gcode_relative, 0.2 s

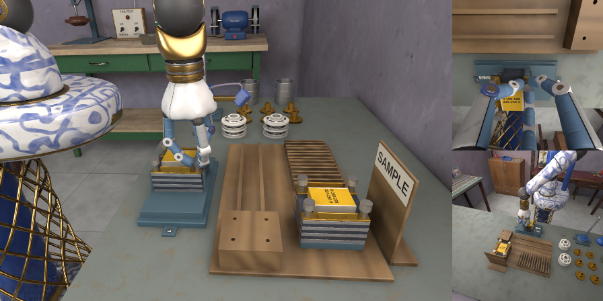R 436 -116 91, 1 2 -100, -50 -87 -2, 10, tips 0 -15 146, 14 0 145, -6 8 144. Base. Camera 541 -579 355, -9 88 -47, 100 8 -3

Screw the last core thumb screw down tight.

G91 G1 X-0.5 Y0.3 Z-0.1 A0.3 B0.2 C-1.1 S0.0
M100 (thumb) 0.0 -1.0 0.0
M100 (index) -0.5 2.0 -0.1
M100 (middle) -2.7 -1.3 0.7
